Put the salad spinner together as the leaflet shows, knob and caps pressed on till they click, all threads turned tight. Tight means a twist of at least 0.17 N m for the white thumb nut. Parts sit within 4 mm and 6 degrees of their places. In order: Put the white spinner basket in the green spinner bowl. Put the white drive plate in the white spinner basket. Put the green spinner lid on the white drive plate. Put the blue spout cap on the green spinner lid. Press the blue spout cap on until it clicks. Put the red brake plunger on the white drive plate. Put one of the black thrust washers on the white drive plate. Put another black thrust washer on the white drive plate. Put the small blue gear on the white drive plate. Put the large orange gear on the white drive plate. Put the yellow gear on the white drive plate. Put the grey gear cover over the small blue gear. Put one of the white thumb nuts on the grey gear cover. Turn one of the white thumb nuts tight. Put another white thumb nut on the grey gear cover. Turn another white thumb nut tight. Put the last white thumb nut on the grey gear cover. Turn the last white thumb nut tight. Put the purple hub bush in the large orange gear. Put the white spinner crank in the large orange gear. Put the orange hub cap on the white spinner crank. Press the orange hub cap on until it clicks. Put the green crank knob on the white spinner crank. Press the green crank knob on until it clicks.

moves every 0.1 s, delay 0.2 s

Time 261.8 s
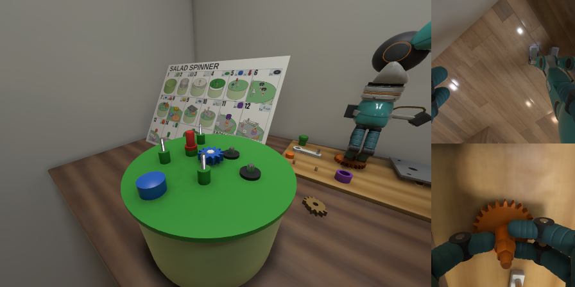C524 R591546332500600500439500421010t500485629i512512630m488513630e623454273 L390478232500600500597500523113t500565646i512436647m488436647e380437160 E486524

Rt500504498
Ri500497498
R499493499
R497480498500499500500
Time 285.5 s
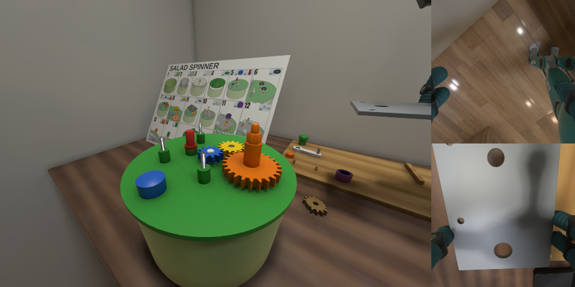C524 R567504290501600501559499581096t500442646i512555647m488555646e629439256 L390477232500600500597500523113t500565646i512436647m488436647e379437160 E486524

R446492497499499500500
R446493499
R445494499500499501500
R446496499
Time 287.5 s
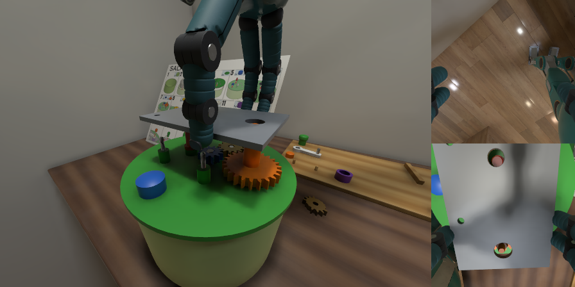C524 R506508288496600503556499583096t500442646i512555647m488555646e579430293 L390477232500600500597500523113t500565646i512436647m488436647e380437160 E486524

hold
R500504499
R500507498500501500500
R500506499
R500504500
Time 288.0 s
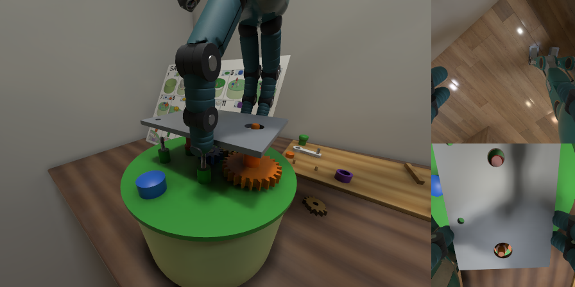C524 R506510288496600503556499583096t500442646i512555647m488555646e579431293 L390477232500600500597500523113t500565646i512436647m488436647e380437160 E486524

hold
R500501500
R500501499
R500501499
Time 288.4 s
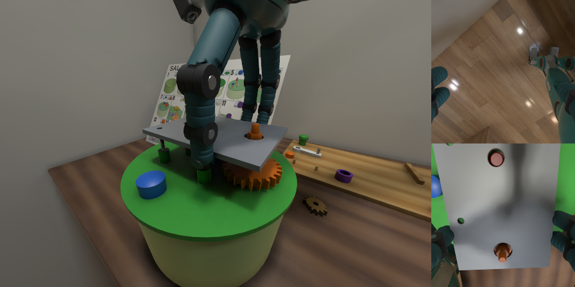C524 R506511288496600503557499582096t500442646i512555647m488555646e579432293 L390477232500600500597500523113t500565646i512436647m488436647e380437160 E486524

R501501500
R501501500
R500501501
R500501501
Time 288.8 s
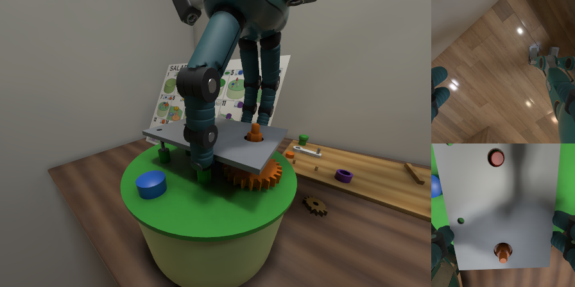C524 R506512288496600503557499582096t500442646i512555647m488555646e579432294 L390477232500600500597500523113t500565646i512436647m488436647e380437160 E486524

R500504500
R500506499
R500507500
R500508500
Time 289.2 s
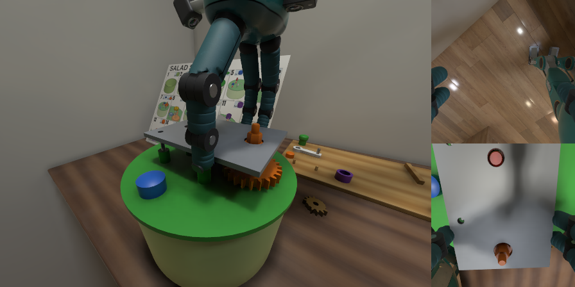C524 R506513288496600503557499582096t500442646i512555647m488555646e578433294 L390477232500600500597500523113t500565646i512436647m488436647e380437160 E486524

R500508500
R500507500
hold
hold
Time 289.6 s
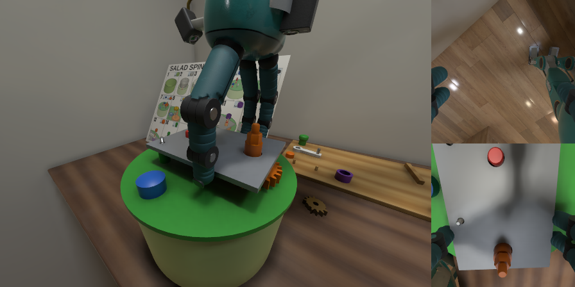C524 R506516288496600503557499582096t500442646i512555647m488555646e578435295 L390477232500600500597500523113t500565646i512436647m488436647e380437160 E486524

R499500500
hold
R500500500t500514501i500490501m500488501
Rt500505501i500496501m500496501
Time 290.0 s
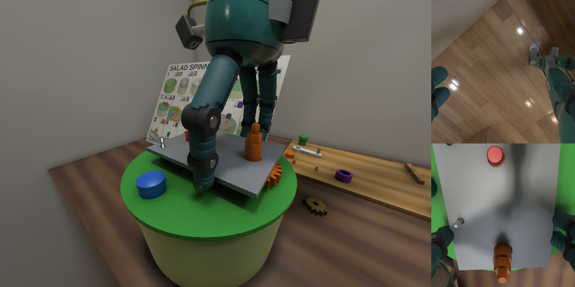C524 R506517288496600503557499582096t500442646i512555647m488555646e578435295 L390477232500600500597500523113t500565646i512436647m488436647e380437160 E486524

Rt500499500i500501500m500501500
Rt500498500i500502500m500502500
Rt500497500i500503500m500503500
Rt500496500i500504500m500504500
Rt500496500i500505500m500506500
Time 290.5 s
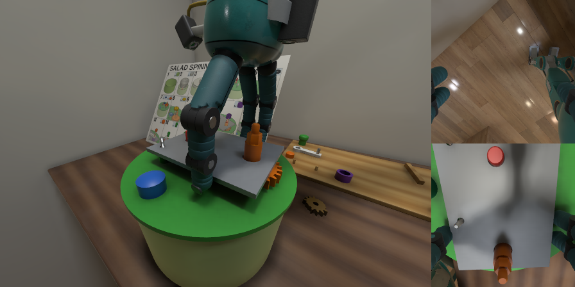C524 R506517288496600503557499582102t500439646i512558647m488558646e578435295 L390477232500600500597500523113t500565646i512436647m488436647e380437160 E486524

Rt500498500
hold
Rm500501500
R500498500t500501500
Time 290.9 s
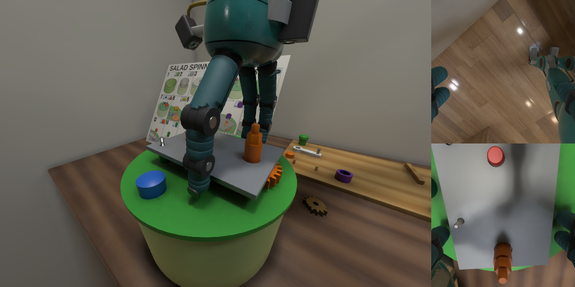C524 R506517288496600503557499582110t500435645i512562647m488563646e578435295 L390477232500600500597500523113t500565646i512436647m488436647e380437160 E486524

R500488500
R503478500500498500500t500505500i500496500m500495500
R518478501500490500500t500512500i500489500m500488500e523489488
R536485501500481499500i500489500m500488500
R546496501501474499500t500508500i500489500m500488500
